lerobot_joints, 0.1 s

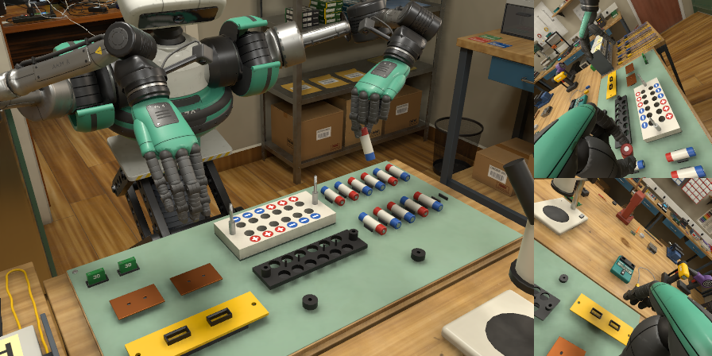R joints 120 50 -84 100 78 -84 49, 573 -177 1091, 0 0 -100, 100 2 0, 96, tips 15 -12 123, 21 106 124, 4 106 125, -13 107 122, -28 104 102. L joints 134 65 -109 95 137 -73 -46, 496 220 1066, -3 -9 -100, -27 96 -8, 6, tips 16 -32 124, 16 -61 126, 7 -45 63, -10 -43 57, -22 -42 52. Torso joints 194. Base. Camera 1207 -392 1475, -76 43 -49, 50 87 -3
{"right_j1.pos": 120.0, "right_j2.pos": 50.1, "right_j3.pos": -84.5, "right_j4.pos": 100.4, "right_j5.pos": 77.7, "right_j6.pos": -83.6, "right_j7.pos": 49.4, "right_grip.pos": 100, "right_thumb_x.pos": 15.0, "right_thumb_y.pos": -12.1, "right_thumb_z.pos": 123.1, "right_index_x.pos": 21.1, "right_index_y.pos": 105.7, "right_index_z.pos": 124.2, "right_middle_x.pos": 4.0, "right_middle_y.pos": 106.3, "right_middle_z.pos": 125.3, "right_ring_x.pos": -12.5, "right_ring_y.pos": 106.7, "right_ring_z.pos": 121.6, "right_little_x.pos": -28.1, "right_little_y.pos": 104.4, "right_little_z.pos": 102.2, "left_j1.pos": 134.4, "left_j2.pos": 64.6, "left_j3.pos": -109.0, "left_j4.pos": 94.7, "left_j5.pos": 136.6, "left_j6.pos": -73.1, "left_j7.pos": -46.3, "left_grip.pos": 6, "left_thumb_x.pos": 15.6, "left_thumb_y.pos": -31.8, "left_thumb_z.pos": 124.4, "left_index_x.pos": 15.9, "left_index_y.pos": -61.0, "left_index_z.pos": 125.7, "left_middle_x.pos": 6.5, "left_middle_y.pos": -44.9, "left_middle_z.pos": 63.4, "left_ring_x.pos": -10.3, "left_ring_y.pos": -42.6, "left_ring_z.pos": 57.1, "left_little_x.pos": -21.7, "left_little_y.pos": -41.5, "left_little_z.pos": 51.7, "t1.pos": 194.5, "forward.pos": 0.0, "left.pos": 0.0, "turn_left.pos": 0.0}

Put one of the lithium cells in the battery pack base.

{"right_j1.pos": 119.8, "right_j2.pos": 50.1, "right_j3.pos": -84.5, "right_j4.pos": 100.4, "right_j5.pos": 77.7, "right_j6.pos": -83.4, "right_j7.pos": 49.5, "right_grip.pos": 100, "right_thumb_x.pos": 14.9, "right_thumb_y.pos": -12.0, "right_thumb_z.pos": 123.1, "right_index_x.pos": 21.1, "right_index_y.pos": 105.6, "right_index_z.pos": 124.2, "right_middle_x.pos": 3.9, "right_middle_y.pos": 106.3, "right_middle_z.pos": 125.3, "right_ring_x.pos": -12.6, "right_ring_y.pos": 106.7, "right_ring_z.pos": 121.6, "right_little_x.pos": -28.2, "right_little_y.pos": 104.3, "right_little_z.pos": 102.2, "left_j1.pos": 132.7, "left_j2.pos": 58.1, "left_j3.pos": -110.9, "left_j4.pos": 90.4, "left_j5.pos": 144.5, "left_j6.pos": -75.3, "left_j7.pos": -38.7, "left_grip.pos": 0, "left_thumb_x.pos": 16.3, "left_thumb_y.pos": -38.0, "left_thumb_z.pos": 122.8, "left_index_x.pos": 16.8, "left_index_y.pos": -54.5, "left_index_z.pos": 124.0, "left_middle_x.pos": 6.5, "left_middle_y.pos": -44.0, "left_middle_z.pos": 65.4, "left_ring_x.pos": -10.4, "left_ring_y.pos": -41.7, "left_ring_z.pos": 58.7, "left_little_x.pos": -21.0, "left_little_y.pos": -40.6, "left_little_z.pos": 53.3, "t1.pos": 195.4, "forward.pos": 0.0, "left.pos": -0.2, "turn_left.pos": 0.0}
